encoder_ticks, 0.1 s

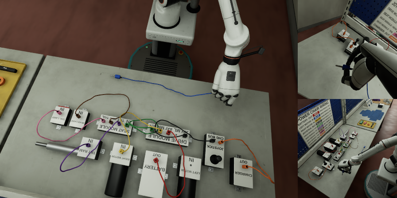R joints -39 12 113 -48 31 61, 554 351 969, -1 9 -100, 100 6 -1, 3, tips 25 49 153, 27 82 156, 9 64 89, -14 61 79, -31 59 72. Torso joints 504. Base. Camera 968 47 1790, -37 -6 -93, -18 98 1
1602,2184,3335,1507,2402,2744,3,25,49,153,27,82,156,9,64,89,-14,61,79,-31,59,72,504,0,0,2048

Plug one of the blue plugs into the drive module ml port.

1596,2195,3287,1413,2508,2699,0,27,64,147,29,67,148,9,63,89,-15,61,79,-30,59,73,504,0,0,2048
